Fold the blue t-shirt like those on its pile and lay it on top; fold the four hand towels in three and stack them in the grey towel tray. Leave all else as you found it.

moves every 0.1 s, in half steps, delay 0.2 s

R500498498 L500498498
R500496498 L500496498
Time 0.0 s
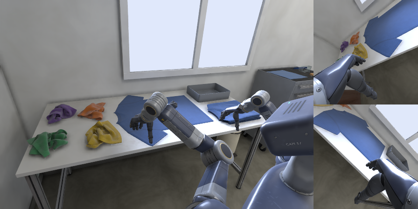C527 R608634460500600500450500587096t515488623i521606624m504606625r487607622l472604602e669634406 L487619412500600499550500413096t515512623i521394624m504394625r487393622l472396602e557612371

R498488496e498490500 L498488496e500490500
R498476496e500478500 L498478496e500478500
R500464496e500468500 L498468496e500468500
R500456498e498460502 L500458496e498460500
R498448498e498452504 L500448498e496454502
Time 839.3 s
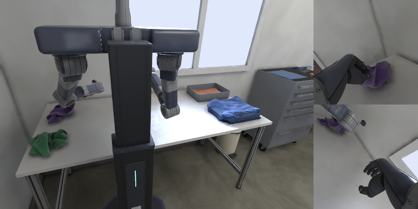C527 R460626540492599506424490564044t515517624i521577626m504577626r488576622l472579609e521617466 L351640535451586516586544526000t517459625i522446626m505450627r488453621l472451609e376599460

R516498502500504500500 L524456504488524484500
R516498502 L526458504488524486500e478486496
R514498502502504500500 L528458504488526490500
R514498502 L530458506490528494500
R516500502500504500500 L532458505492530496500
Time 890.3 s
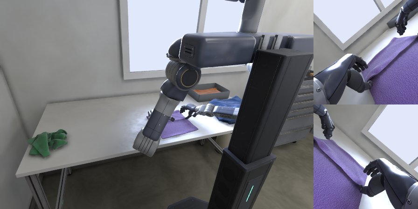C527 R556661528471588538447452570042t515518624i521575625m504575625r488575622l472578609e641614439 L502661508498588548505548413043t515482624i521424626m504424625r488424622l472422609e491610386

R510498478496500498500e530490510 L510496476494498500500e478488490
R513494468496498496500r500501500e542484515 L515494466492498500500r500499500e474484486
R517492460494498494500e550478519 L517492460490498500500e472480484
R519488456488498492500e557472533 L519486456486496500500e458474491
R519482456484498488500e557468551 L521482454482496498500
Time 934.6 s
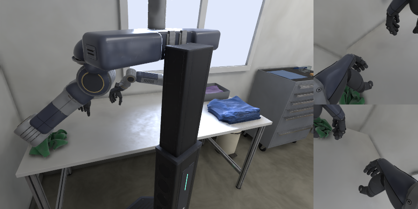C527 R425630506498600501411498546044t515518625i521576625m504576626r488576622l472579609e527593508 L390630471499600503547503412044t515483624i521424625m504424625r488423621l472421609e388591369

B514556525
B513551523
B511545521
B509537518
B508530514
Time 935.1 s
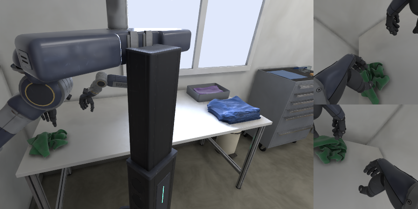C527 R390630482498600501407498537044t515518625i521576625m504576626r488576622l472579609e491593494 L358630443499600503555503417044t515483624i521424625m504424625r488423621l472421609e366591342

B506522510
B503514506
hold
hold
hold
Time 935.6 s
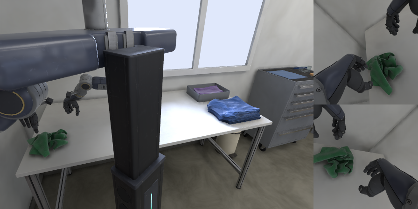C527 R378630472498600501406498534044t515518625i521576625m504576626r488576622l472579609e479593488 L348630433499600503558503419044t515483624i521424625m504424625r488423621l472421609e358591332

hold
hold
hold
hold
hold
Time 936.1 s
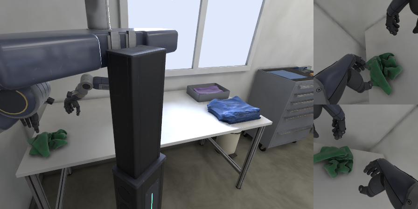C527 R379630473498600501406497534044t515518625i521576625m504576626r488576622l472579609e479593488 L348630433499600502558503419044t515483624i521424625m504424625r488423621l472421609e359591332

L504498500
hold
L504498498
L512494492
L524490484
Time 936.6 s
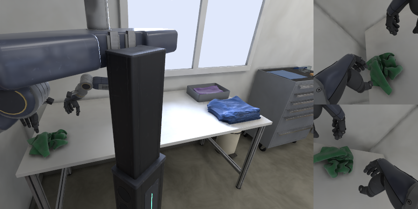C527 R379630473498600501406497534044t515518625i521576625m504576626r488576622l472579609e479593488 L349630433499600502558503419044t515483624i521424625m504424625r488423621l472421609e359591332

L538484477498500500500
L548478473
L554476469498500498500e506502486
L557476465e506502488
L555478467e506502490
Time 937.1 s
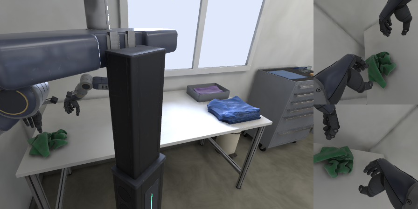C527 R379630473498600501406497534044t515518625i521576625m504576626r488576622l472579609e479593488 L359625427499600502558502419044t515483624i521424625m504424625r488423621l472421609e361592329

L552478471498500498500
L542482475
L530488482
L516494490498500500500
hold
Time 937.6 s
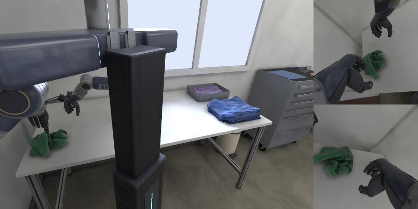C527 R379630473498600501406497534044t515518625i521576625m504576626r488576622l472579609e479593488 L371620420500600501558501419044t515483624i521424625m504424625r488423621l472421609e363593327

hold
hold
hold
L502498500
L502500502
hold
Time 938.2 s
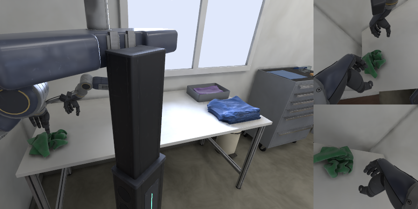C527 R379630473498600501406497534044t515518625i521576625m504576626r488576622l472579609e479593488 L372620420500600500558500419044t515483624i521424625m504424625r488423621l472421609e363593327

hold
hold
B503499505
B511498519
B521497537
B527496549
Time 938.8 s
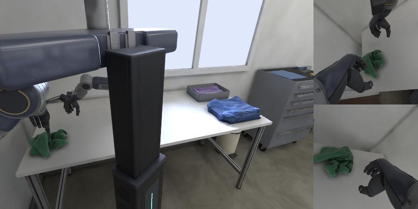C527 R377630472497600501406497533044t515518625i521576625m504576626r488576622l472579609e475593490 L371620420500600500559500419044t515483624i521424625m504424625r488423621l472421609e363593327

B529495551
B524496543
B515497526
hold
hold
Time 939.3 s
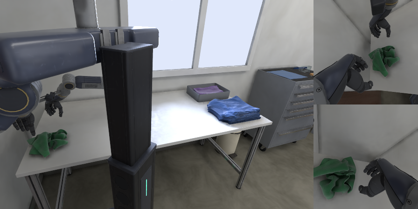C527 R351631467498600500401498517044t515518625i521576625m504576626r488577622l472579609e447593500 L354621414501600500572499431044t515483624i521424625m504424625r487423621l472421609e363593321

hold
hold
hold
hold
hold
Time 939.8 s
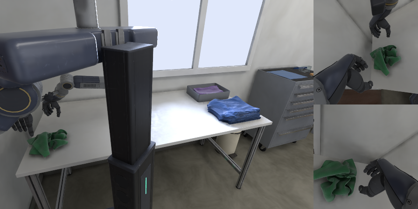C527 R353630466497600501401497516044t515518625i521576625m504576626r488577622l472579609e448593500 L355620413500600500572500431044t515483624i521424625m504424625r488423621l472421609e363593321

hold
hold
hold
R490500490500496500500
R478502482500490500500
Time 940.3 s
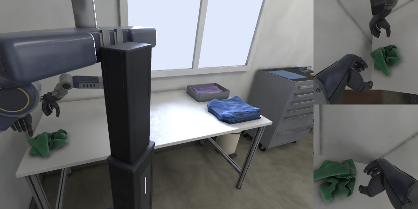C527 R352630466497600501401497516044t515518625i521576625m504576626r488577622l472579609e448593500 L355620413500600500572500431044t515483624i521424625m504424625r488423621l472421609e363593321

R470502474500484498500
R463504469500480498500
R457508467500476498500
R455512469500474498500
R456514473500474500500e450476499
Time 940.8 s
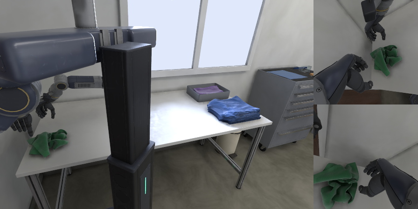C527 R344631460499600500400499503044t515518625i521576625m504576626r488577622l472579609e437590499 L355620413500600500572500431044t515483624i521424625m504424625r488423621l472421609e363593321

R456516477500476500500
R456520483500478500500
R458526487500480498500
R460534491500482498500
R460540495500482500500
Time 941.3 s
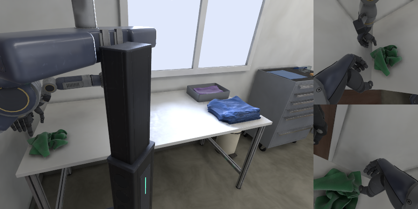C527 R331636454501600500402501480044t515518625i521576625m504576626r488577622l472579609e424585497 L355620413500600500572500431044t515483624i521424625m504424625r488423621l472421609e363593321

R462542499500484500500
R468542503500486500500
R476534504500488500500
R484526504500490500500
R492512504
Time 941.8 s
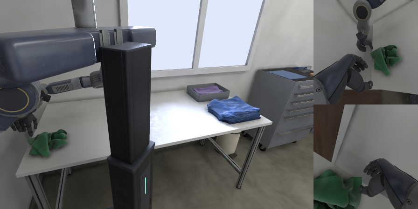C527 R321648453503600501406503465044t515518625i521576625m504576626r488577622l472579609e415584491 L355620413500600500572500431044t515483624i521424625m504424625r488423621l472421609e363593321

hold
R502498500
hold
hold
hold
R502500500
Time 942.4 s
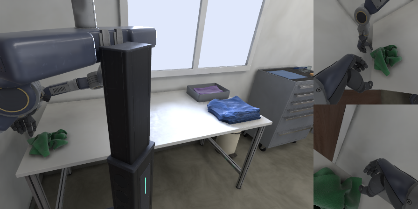C527 R319650454503600501408503462044t515518625i521576625m504576626r488577622l472579609e414585489 L355620413500600500572500431044t515483624i521424625m504424625r488423621l472421609e363593321

R502500502
hold
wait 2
R498502498502496498500
R494508498502492496500
R490514498504488496500
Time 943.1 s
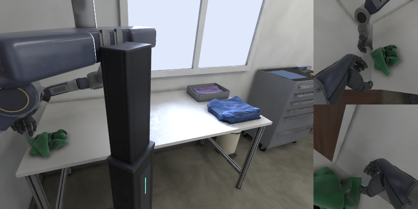C527 R318651454503600501408504461044t515518625i521576625m504576626r488577622l472579609e413584489 L355620413500600500572500431044t515483624i521424625m504424625r488423621l472421609e363593321

R488520496504486494500
R488522496504484492500
R488524496506482492500
R490524496506482494500
R494526498504482494500
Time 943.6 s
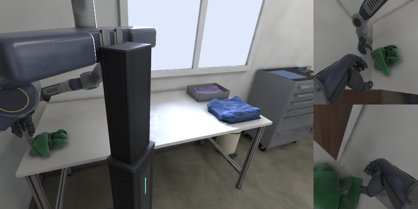C527 R315656453509599506415511448044t515518625i521576625m504576626r488577622l472579609e404583481 L355620413500600500572500431044t515483624i521424625m504424625r488423621l472421609e363593321

R496526500504484494500
R500526498504486494500
R500524498504488496500
R504522498504490498500
R506514498
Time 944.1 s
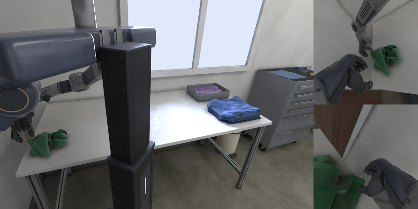C527 R313664453514598511424518437044t515518625i521576625m504576626r488577622l472579609e396580467 L355620413500600500572500431044t515483624i521424625m504424625r488423621l472421609e363593321

R506506500502498500500
R506500502
hold
hold
hold
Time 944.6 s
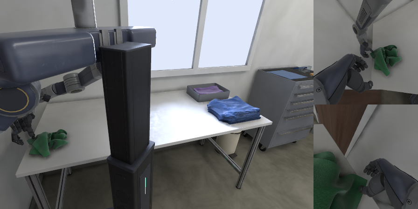C527 R313666453514598513426519435044t515518625i521576625m504576626r488577622l472579609e394580463 L355620413500600500572500431044t515483624i521424625m504424625r488423621l472421609e363593321

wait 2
R506500500
R506502500
R508502500
R506502500
R506502502
hold
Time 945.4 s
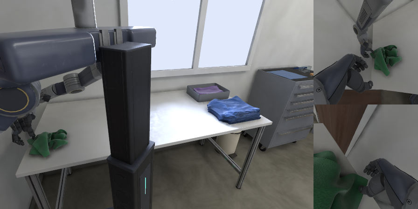C527 R314667453514598513426519435044t515518625i521576625m504576626r488577622l472579609e394580462 L355620413500600500572500431044t515483624i521424625m504424625r488423621l472421609e363593321

R506498500
hold
hold
Rt501500500
R506500500
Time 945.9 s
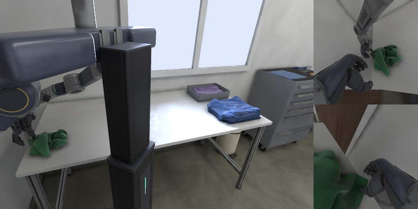C527 R314668453514598513426519435044t515518624i521576625m504576626r488577622l472579609e394580462 L355620413500600500572500431044t515483624i521424625m504424625r488423621l472421609e363593321

R508502500
R508502500
R508502502
Rt501499500
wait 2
R508502502498500502500t500504500i500495500m500494500r500495500l500495500
R510502504496500504500
R512502506494500506500t500504500i500495500m500494500r500495500l500495500
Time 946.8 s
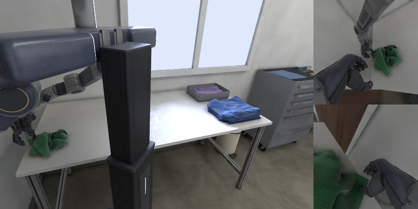C527 R314668453514598513426519435043t515518624i521576625m504576626r488576622l472579609e395581463 L355620413500600500572500431044t515483624i521424625m504424625r488423621l472421609e363593321

R512502506494500506500t500504500i500495500m500494500r500495500l500495500
R512502506494500506500t500504500i500495500m500494500r500495500l500495500
R512502506492500506500i500495500m500494499r500495500l500495500
R512502506492500506500t500503500i500495500m500494499r500495500l500495500
R512504506494500508500t500503501i500495500m500495500r500495500l500495500
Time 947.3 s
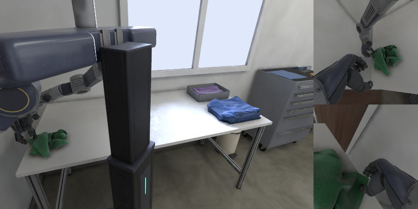C527 R316667454509599509425513435028t515523624i521567625m504566626r488567622l472570609e400584471 L355620413500600500572500431044t515483624i521424625m504424625r488423621l472421609e363593321

R512504506494500508500t500503501i500495500m500496500r500495500l500495500
R514504506494500506500t500503500i500495500m500496500r500495500l500495500
R512506506494500504500t500504500i500495500m500495500r500495500l500495500
R512506506t501504500i500495500m500495500r500495500l500495500
R512504506i500499499m500495500r500495500l500495500
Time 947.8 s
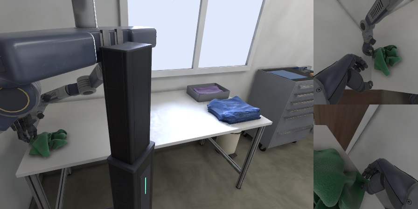C527 R317667456503600504425505434014t514530624i521560626m504558625r488559622l472562609e405588476 L355620413500600500572500431044t515483624i521424625m504424625r488423621l472421609e363593321

R512504506t500503501m500495500r500495500l500495500
Rt500503501m500495500r500495500l501495500
Rt500504501m500495500r500495500l501495500
R510506502t500505500i500496499m500494499r500495500l500495500
Rt500506500m500495499l500496500
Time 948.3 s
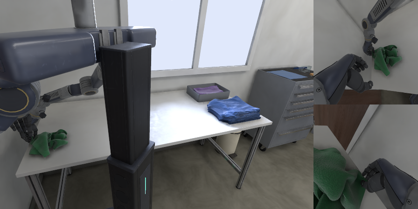C527 R318667456503600503425504434007t515535625i521563626m504552626r488551622l472554609e407588477 L355620413500600500572500431044t515483624i521424625m504424625r488423621l472421609e363593321

R506506500t500507499m500497498
R506506500500500500500t501511497i500495499m501493497l501500500
Rt503528488i499486495m501488494
Rt506541477i499479491m502483491
Rt506543473i499480490m502483490l499499500
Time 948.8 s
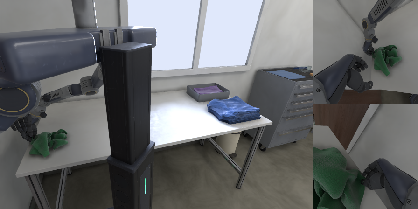C527 R318666457502600503425504434001t515539625i521557625m504552627r488547622l473549609e407589478 L355620413500600500572500431044t515483624i521424625m504424625r488423621l472421609e363593321

Rm503484491
Ri496481491
Ri498480490
hold
R504496500t505540475
R506490500498502500500
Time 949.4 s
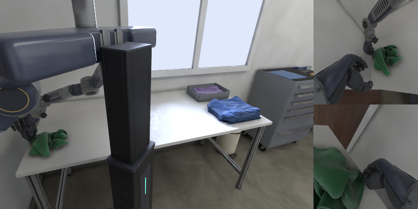C527 R318667457502600503425504434000t517542624i523556624m504550627r488547622l472549609e407589478 L355620413500600500572500431044t515483624i521424625m504424625r488423621l472421609e363593321

R508482502498504502500i496479491
R510470504498504502500
R512460504498506502500
R512456506498506502500t504541474
R514456506498506502500
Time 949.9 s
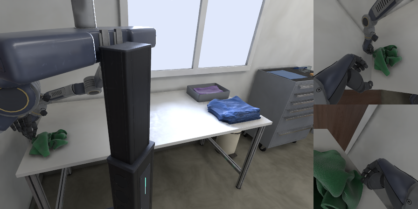C527 R320661457501600501422502437000t518542624i524556625m504550627r488547622l472549609e412589483 L355620413500600500572500431044t515483624i521424625m504424625r488423621l472421609e363593321

R514454506498506502500
R514456506498506502500
R516458506498506502500e518490526
R518458506498506500500
R518458508498506500500
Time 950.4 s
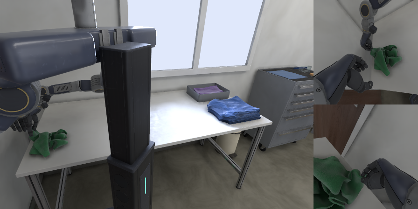C527 R323649459499600500419499442000t518542624i524556625m504550627r488547622l472549609e419589490 L355620413500600500572500431044t515483624i521424625m504424625r488423621l472421609e363593321

R518458506500506500500
R520458506500506502500
R520458508498506502500
R522458508498506500500
R522458508500506500500
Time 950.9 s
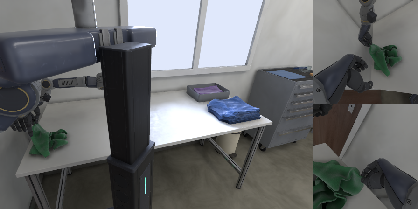C527 R328638461498600499416498447000t518542624i524556625m504550627r488547622l472549609e425588496 L355620413500600500572500431044t515483624i521424625m504424625r488423621l472421609e363593321

R522460508500506502500
R522460508498506502500e518490518
R524460510498506500500i495479490
R524460510500506500500
R524460508500506502500
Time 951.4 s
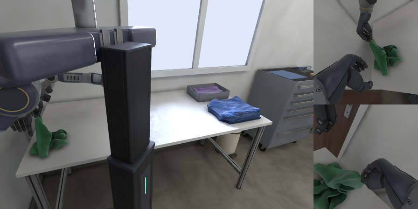C527 R334627464497600498413496452000t518542624i524556625m504550627r488547622l472549609e431586500 L355620413500600500572500431044t515483624i521424625m504424625r488423621l472421609e363593321

R524462508500506502500
R524462510498506500500
R526462510498506500500
R526464508500506502500
R526464508500508502500
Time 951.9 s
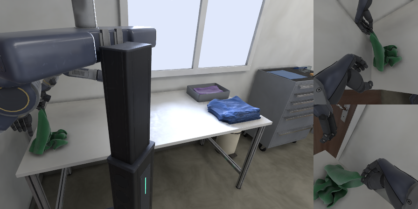C527 R340616466496600497410495457000t518542624i524556625m504550627r488547622l472549609e437585503 L355620413500600500572500431044t515483624i521424625m504424625r488423621l472421609e363593321

R528464510498508502500e522492514
R528464510498508504500
R528464508500508504500
R530464508500508502500
R530464510498508502500
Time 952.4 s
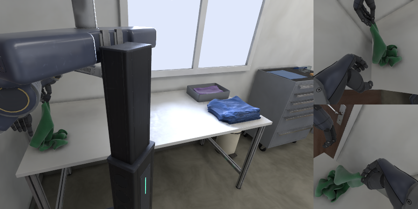C527 R347606469492600497407492464000t518542624i524556625m504550627r488547622l472549609e443584506 L355620413500600500572500431044t515483624i521424625m504424625r488423621l472421609e363594321

R530466510498506502500
R532466507500506502500
R532466507500508502500
R532468507498508504500
R534468507498508504500e526492506
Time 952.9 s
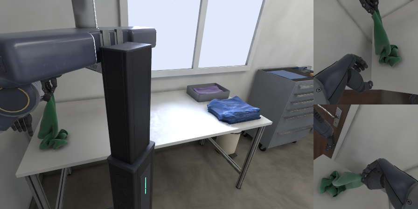C527 R355597472490599497405489471000t517542624i524556625m504550627r488547622l472549609e450583508 L355620413500600500572500431044t515483624i521424625m504424625r488423621l472421609e363594321

R534468507498508502500
R532468509500508502500
R532468509500508502500
R534468507498508502500
R534468507498506502500
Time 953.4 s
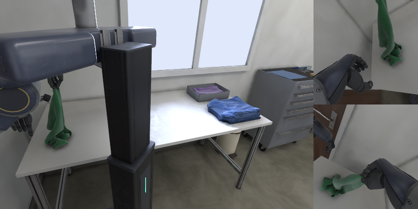C527 R364589475486599497403486479000t517542624i524556625m504550627r488547622l472549609e457581509 L355620413500600500572500431044t515483624i521424625m504424625r488423621l472421609e363593321

R534468507500506504500
R534470505500506504500
R534470505500508502500
R536470507500508502500
R536472507500506502500
